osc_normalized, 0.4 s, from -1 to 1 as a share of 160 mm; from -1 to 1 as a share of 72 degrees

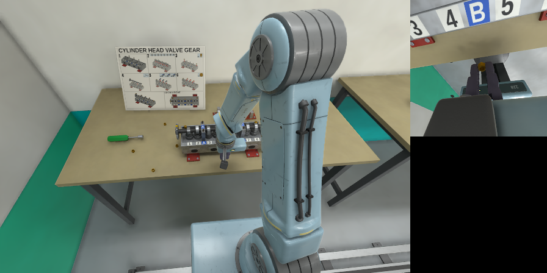R 406 74 78, 0 0 -100, 3 -100 0, 12. Base. Camera 17 178 673, 64 -5 -76, -8 -100 0

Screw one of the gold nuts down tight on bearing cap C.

[0.376, -0.240, 0.361, 0.000, 0.000, 0.000, 0.79, 0.000, 0.000, 0.000]
